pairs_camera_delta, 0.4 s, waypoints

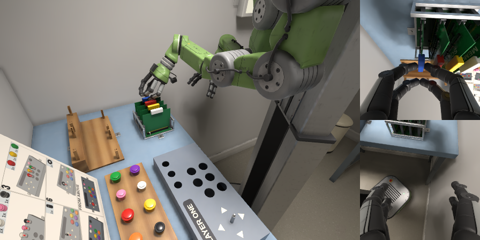R 108 -164 1009, -49 84 23, -61 -52 59, 126, tips 18 -74 147, 18 74 147, -18 74 147, -18 -74 147. L -150 -106 825, -60 77 20, 48 55 -69, 11, tips 18 15 144, 18 -12 144, -18 -8 143, -18 7 143. Base. Camera 551, 3 -80 -60

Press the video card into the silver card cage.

R: position x=+0 y=+0 z=+0 rotation rx=+0.1 ry=+0.0 rz=+0.0 | L: position x=+12 y=-34 z=-19 grip=+3 thumb thumb_x=+0 thumb_y=+3 thumb_z=+0 index index_x=+0 index_y=-4 index_z=+1 middle middle_x=+0 middle_y=-5 middle_z=+1 ring ring_x=+0 ring_y=+5 ring_z=+1 | base forward=+0 left=+0 turn_left=+0.0
